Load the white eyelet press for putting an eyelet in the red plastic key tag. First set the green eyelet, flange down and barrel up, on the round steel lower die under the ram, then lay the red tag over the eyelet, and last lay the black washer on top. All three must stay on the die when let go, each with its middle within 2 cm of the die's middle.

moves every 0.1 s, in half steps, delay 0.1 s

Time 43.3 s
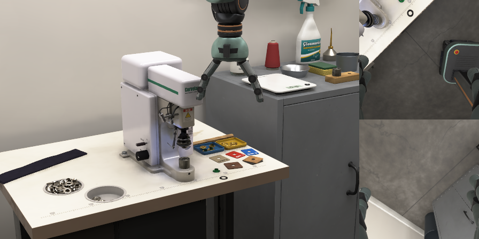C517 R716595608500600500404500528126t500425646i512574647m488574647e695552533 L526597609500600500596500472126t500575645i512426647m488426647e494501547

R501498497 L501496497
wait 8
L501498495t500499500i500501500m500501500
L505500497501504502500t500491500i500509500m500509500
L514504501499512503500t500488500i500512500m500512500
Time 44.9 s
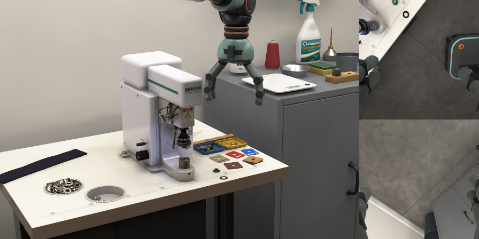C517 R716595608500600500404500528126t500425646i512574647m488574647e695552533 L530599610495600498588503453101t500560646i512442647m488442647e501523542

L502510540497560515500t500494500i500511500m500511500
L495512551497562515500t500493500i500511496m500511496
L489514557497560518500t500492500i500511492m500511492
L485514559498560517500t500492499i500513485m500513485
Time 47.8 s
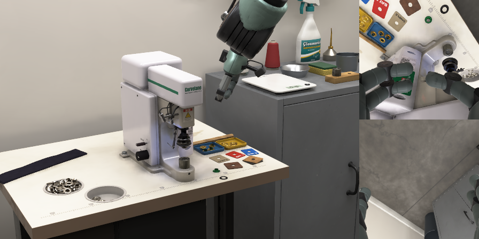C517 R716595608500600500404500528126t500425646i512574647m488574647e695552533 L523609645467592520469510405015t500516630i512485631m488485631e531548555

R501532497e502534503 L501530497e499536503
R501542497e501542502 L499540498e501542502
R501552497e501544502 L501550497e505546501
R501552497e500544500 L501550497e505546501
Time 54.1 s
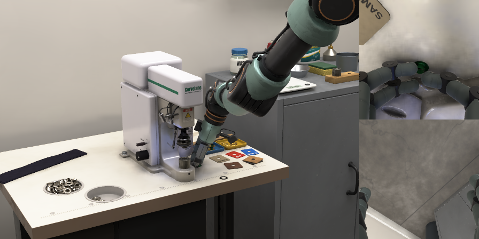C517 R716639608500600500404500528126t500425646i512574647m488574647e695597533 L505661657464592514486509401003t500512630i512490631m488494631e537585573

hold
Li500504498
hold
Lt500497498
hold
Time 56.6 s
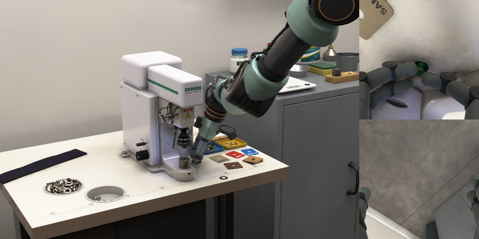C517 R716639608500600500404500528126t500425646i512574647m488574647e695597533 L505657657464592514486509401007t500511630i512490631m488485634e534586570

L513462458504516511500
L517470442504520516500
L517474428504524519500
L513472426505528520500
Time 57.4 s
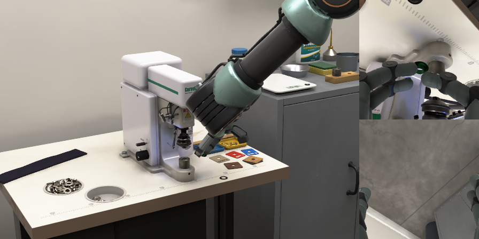C517 R716639608500600500404500528126t500425646i512574647m488574647e695597533 L509643634452581533454509412007t500511630i512490631m488485634e512582540

L493468463501520511500
L493482476501514506500
L494492490500508504500
L494498497499506503500
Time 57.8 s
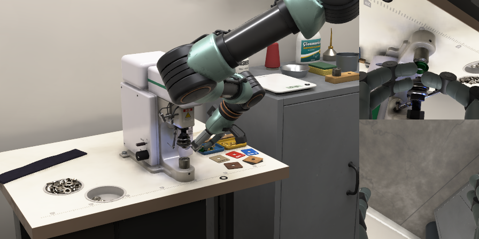C517 R716639608500600500404500528126t500425646i512574647m488574647e695597534 L507637626452577542441506420007t500511630i512490631m488485634e500565536

L495498499
hold
hold
hold
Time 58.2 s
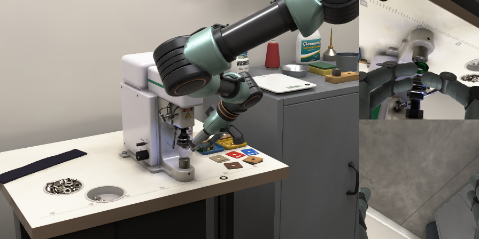C517 R716639608500600500404500528126t500425646i512574647m488574647e695597533 L506637626452577543438505421007t500511630i512490631m488485634e498563537

L498504501
L496512505
L493516508
L492518514
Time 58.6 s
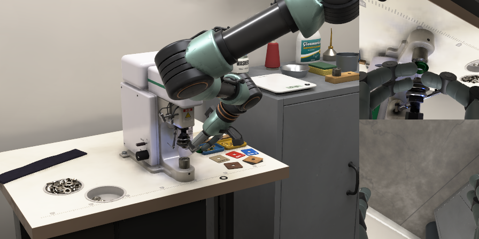C517 R716639608500600500404500528126t500425646i512574647m488574647e695597533 L506639627452577543439505421007t500511630i512490631m488485634e500567536

L488518516
L484516516
L479510516
L479508516
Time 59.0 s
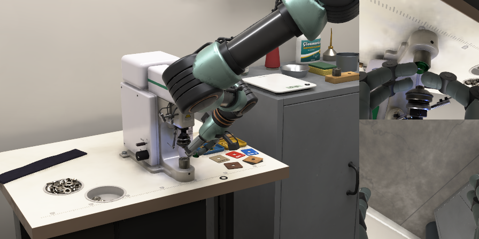C517 R716639608500600500404500528126t500425646i512574647m488574647e695597533 L503643631452577543439505421007t500511630i512490631m488485634e504573536

L480504514
L482502508
L484498504
L489496504
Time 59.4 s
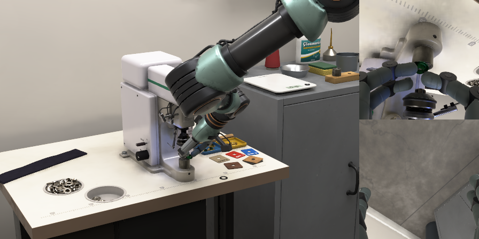C517 R716639608500600500404500528126t500425646i512574647m488574647e695597533 L498645634452577543439505421007t500511630i512490631m488485634e504573537

L490496503
L494498501
L497500499
hold
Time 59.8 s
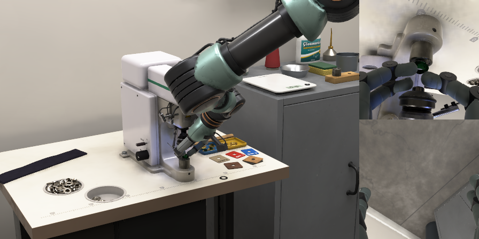C517 R716639608500600500404500528126t500425646i512574647m488574647e695597533 L496645635452577543438505421007t500511630i512490631m488485634e504572538

L501500497
hold
hold
hold
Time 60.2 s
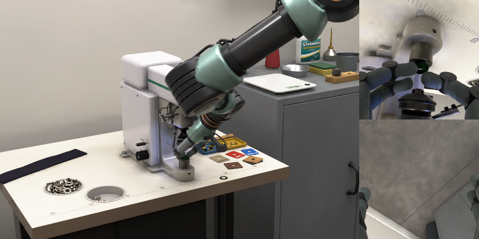C517 R716639608500600500404500528126t500425646i512574647m488574647e695597533 L496645635452577543438505421007t500511630i512490631m488485634e505573537

Lt500498499i500502499m500498501
Lt500501500i500501500m500501500
Lt500502500i500498500m500499500
Lt500503500i500497500m500497499
Lt500504500i500495500m500496499
Lm500498498
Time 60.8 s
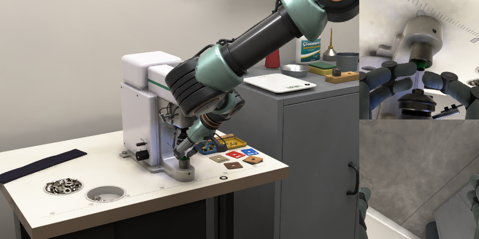C517 R716639608500600500404500528126t500425646i512574647m488574647e695597533 L496645635452577543438505421010t500513630i512488631m488484634e504573537

Lm500501498
Lm500502498
hold
Li500500499m500502499
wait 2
L502496496t500508500i500492500m500492500
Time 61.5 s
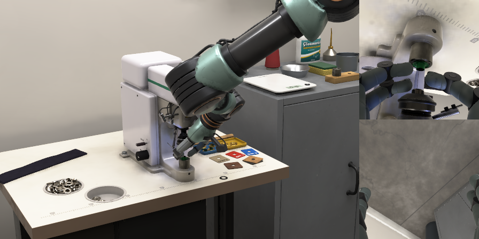C517 R716639608500600500404500528126t500425646i512574647m488574647e695597533 L496645635452577543438505421014t500516630i512485630m488485631e504573537

L504494495t500512500i500488500m500488499
L509494492t500511500
L515494487t500506501m500494500
L523494480t500502500
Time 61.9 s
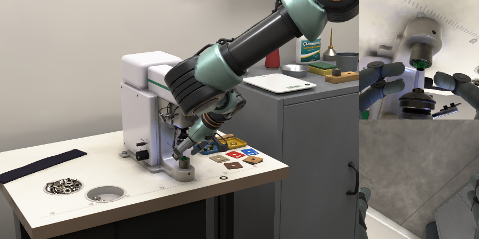C517 R716639608500600500404500528126t500425646i512574647m488574647e695597533 L498645633452577543438505421037t500528630i512474631m488474630e504573537

L527492475
L538488469
L544484468
L548484479499502498500
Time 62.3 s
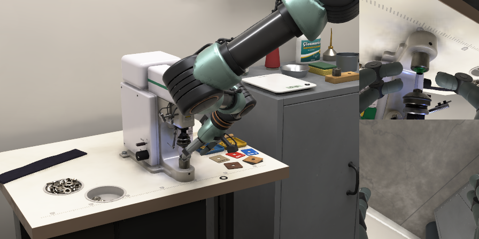C517 R716639608500600500404500528126t500425646i512574647m488574647e695597533 L505643628452576543438505421038t500528630i512473631m488473631e503572534

L550486499500502496500
L553490528499504494500
L558494552499506494500
L561498574496506493500
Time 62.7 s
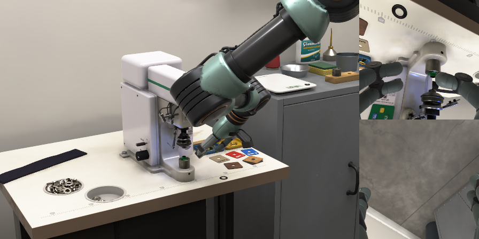C517 R716639608500600500404500528126t500425646i512574647m488574647e695597533 L515642631455578543437507423038t500528630i512473631m488473631e507577534

L562500584498506492500
L561502592498506492500
L556506590498506492500
L553508592498506492500
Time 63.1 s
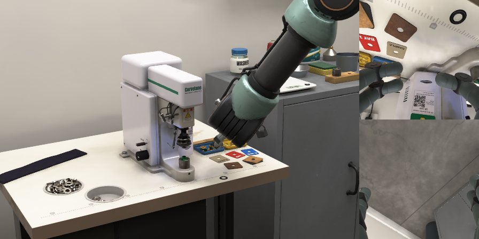C517 R717639608500600500404500528126t500425646i512574647m488574647e695597533 L529643652463582543434509426038t500528630i512473631m488473631e531594549

L548514592498508492500
L540520583498506492500
L530524568499506494500
L514526549500504496500
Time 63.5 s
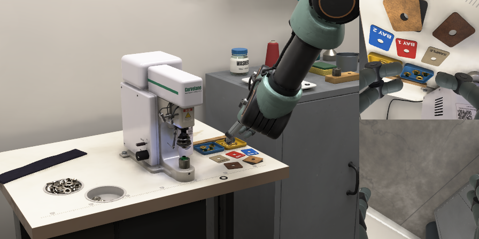C517 R717639608500600500404500528126t500425646i512574647m488574647e695597533 L537647670469585543431511428038t500528630i512473631m488473631e546594566

L504526532500502496500
L498522517501502497500
L498516508
hold
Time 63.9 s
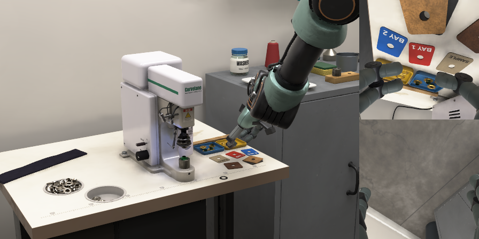C517 R716639608500600500404500528126t500425646i512574647m488574647e695597533 L538652675471586543430512429038t500528630i512473631m488473631e549592571

L499500498
hold
hold
L496502500
L490510503
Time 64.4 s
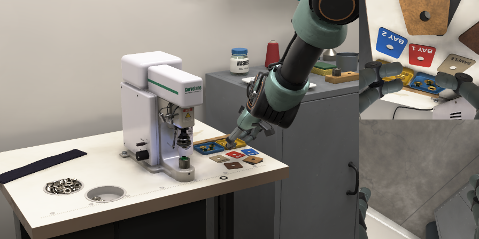C517 R717639608500600500404500528126t500425646i512574647m488574647e695597533 L537653675471586543430512430038t500528630i512473631m488473631e550592571

L490520503
L492526502499502498500
L497526502
L498520501
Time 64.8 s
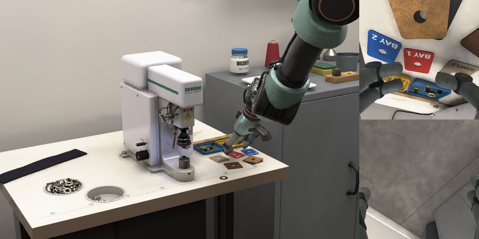C517 R717639608500600500404500528126t500425646i512574647m488574647e695597533 L535659677472586543430512430038t500528630i512473631m488473631e551590574

L501514497
L501508497
L501504497
hold
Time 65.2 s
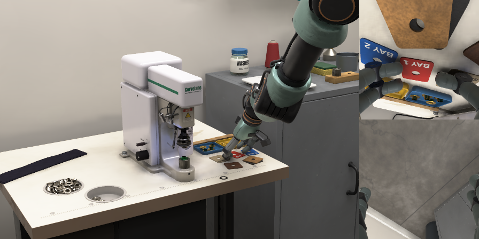C517 R717639608500600500404500528126t500425646i512574647m488574647e695597533 L535661677473586543430512430038t500528630i512473630m488473631e552590574

L501502497
hold
Li500499501
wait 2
Li500498502
Lt500495500i500503502m500504500
Lt500498499i500500501m500502499
Lt500496499i500502500m500503499
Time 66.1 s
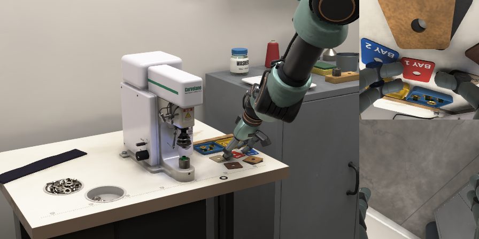C517 R717639608500600500404500528126t500425646i512574647m488574647e695597533 L536661677473586543430513430033t500525630i512475630m488475631e552590575

Lt500497498i500503499m500503499
Lt500497499
hold
Lt500498500i500502501m500502500
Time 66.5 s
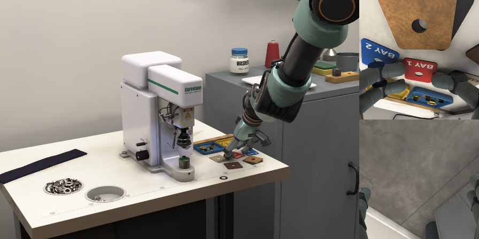C517 R717639608500600500404500528126t500425646i512574647m488574647e695597533 L536662677473586543430513430028t500523628i512477629m488478630e552590575

L500502496i500502501
Lt500498500m500502500
L498504497t500502501i500500502m500499501
hold
Lt500502501
hold
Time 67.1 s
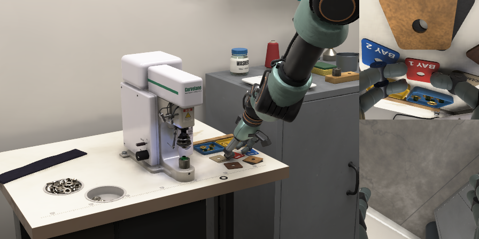C517 R717639608500600500404500528126t500425646i512574647m488574647e695597533 L536662677473586543430513430027t500523629i512479629m488478631e552590575

Lt500501501i500499503
hold
hold
Li500498503
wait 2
Li500497503
hold
L497504495
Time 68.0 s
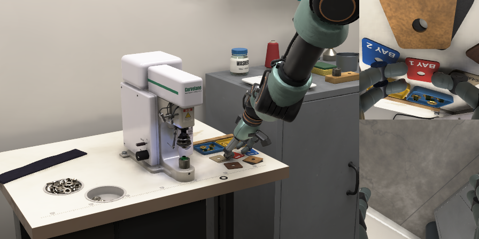C517 R717639608500600500404500528126t500425646i512574647m488574647e695597533 L536661677473586543430513430028t500523630i512479630m488478631e552589575

hold
Li500497503
Li500497503
hold
hold
Li500496503
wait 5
L498500497t500505500i500490503m500495500
L500496496i500489503
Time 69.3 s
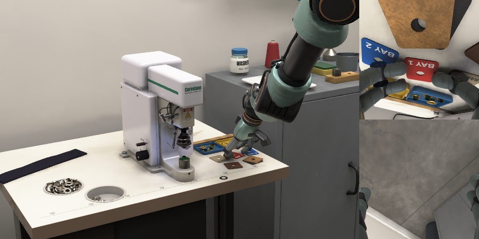C517 R717639608500600500404500528126t500425646i512574647m488574647e695597533 L535661677473586543429513430029t500524630i512478631m488478631e552590575

L500488493i500490502
L502476492i500498499
L505466488501498502500i500503498
L505464485i500505498
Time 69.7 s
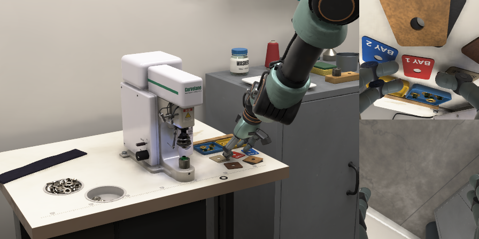C517 R717639608500600500404500528126t500425646i512574647m488574647e695597533 L536659676472586543430512430041t500528630i512469632m488473631e550591572

L505472488
L502482492i500502499
L502490496
hold
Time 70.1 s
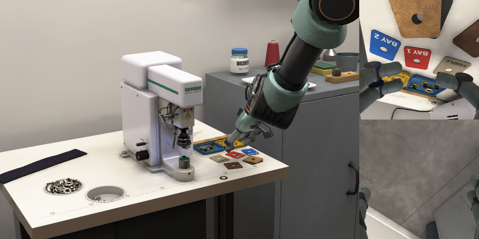C517 R717639608500600500404500528126t500425646i512574647m488574647e695597533 L536654674472586543430512430039t500529630i512473631m488473631e548592570

hold
L499502503
L498510508
L497518511500498500500
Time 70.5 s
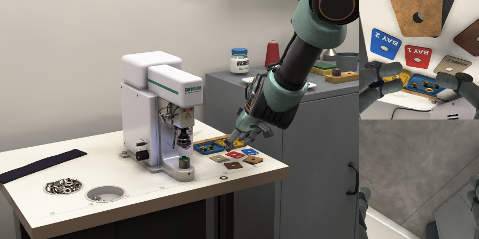C517 R717639608500600500404500528126t500425646i512574647m488574647e695597533 L536654675472586543430512430039t500529630i512473631m488473631e549592570

L498524508500496500500
L499522505
L498518501
L499512498
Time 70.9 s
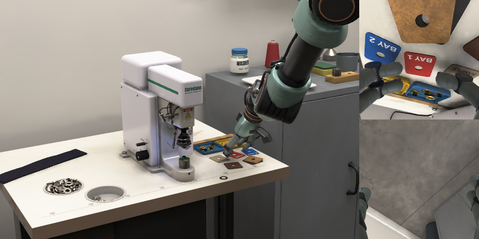C517 R717639608500600500404500528126t500425646i512574647m488574647e695597533 L536660677471586542431512428039t500529630i512473631m488473631e552590574

L501508497
L501504497
L502502499
hold
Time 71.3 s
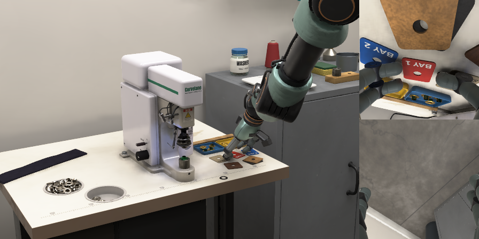C517 R717639608500600500404500528126t500425646i512574647m488574647e695597533 L536662677471586542431512428039t500529630i512473631m488473631e552590575

L501500497
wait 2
L501500497t500495500i500505500m500505500
hold
L501502497
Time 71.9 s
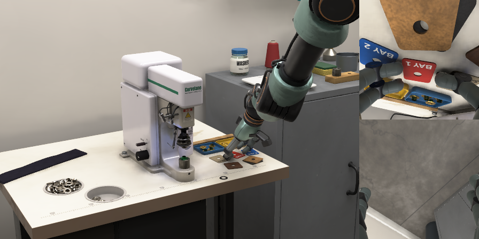C517 R717639608500600500404500528126t500425646i512574647m488574647e695597533 L536662677471586542431512428033t500525630i512475630m488476631e553589575

Lt500501500i500501500m500500499
Lt500499498i500502499m500501499
L501504497t500498498i500503499
Lt500496498i500504499m500503499
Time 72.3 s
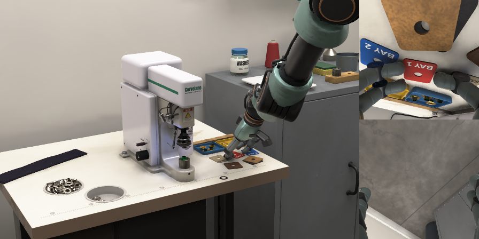C517 R717639608500600500404500528126t500425646i512574647m488574647e695597533 L536662677471586542431512428032t500526629i512475630m488478630e553589575

L500502496
Lt500496499
L500504496m500501500
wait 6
L500502496
L500500496
L500496496
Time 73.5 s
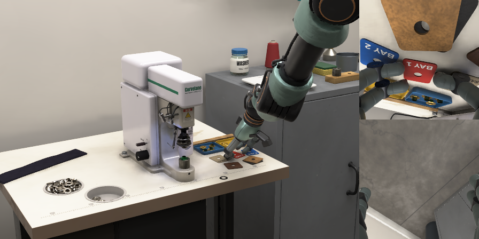C517 R717639608500600500404500528126t500425646i512574647m488574647e695597533 L536662677471586542431512428030t500525629i512475630m488480629e553589575

L500490496
L501484497t500497499i500505499
L498476497t500498500i500504499m500499501
L497464490t500499500
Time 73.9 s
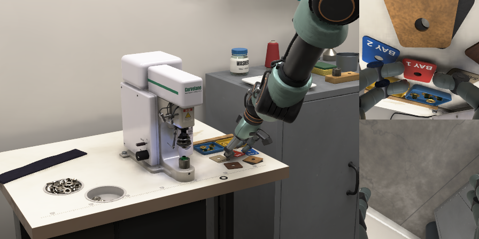C517 R717639608500600500404500528126t500425646i512574647m488574647e695597533 L536660677471586542431512428030t500525629i512475631m488480629e552590575

L491454480500498500500
L478454457t500498499
L467464434501498502500
L457476412501498502500
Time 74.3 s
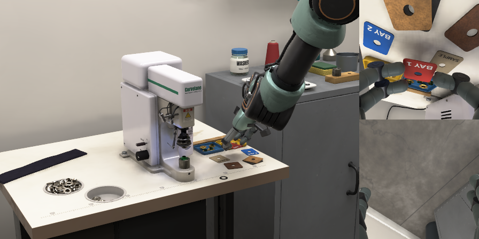C517 R717639608500600500404500528126t500425646i512574647m488574647e695597533 L531651668470586542432512428031t500525630i512475631m488480630e542593564

L453484405501496502500
L449484402t500497499i500504499m500501500
L448480401499496503500
L452474403502494503500i500505498m500501499
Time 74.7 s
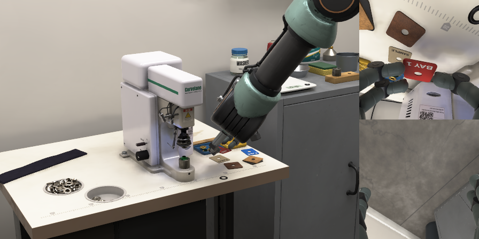C517 R716639608500600500404500528126t500425646i512574647m488574647e695597533 L522648651468585542433511426030t500525630i512475631m488480630e528592551

L454470404502492503500t500496498
L462468413502494503500
L469472426502494503500i500506498m500501500
L474480443503494501500
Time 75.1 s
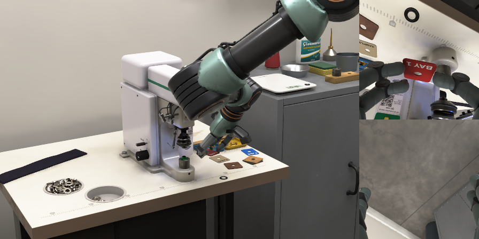C517 R716639608500600500404500528126t500425646i512574647m488574647e695597533 L513642632464583542436511424030t500525629i512475631m488481629e506575538

L476488458501494502500
L482494476501496502500t500497499i500505498m500499500
L486500492t500498500m500499501
L492500498
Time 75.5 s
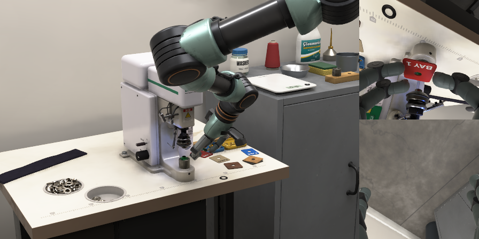C517 R717639608500600500404500528126t500425646i512574647m488574647e695597534 L509641625462582542439511422030t500525630i512475631m488481629e496558538

L496498498
Li500504499
hold
L500496500
L497500506505500504500
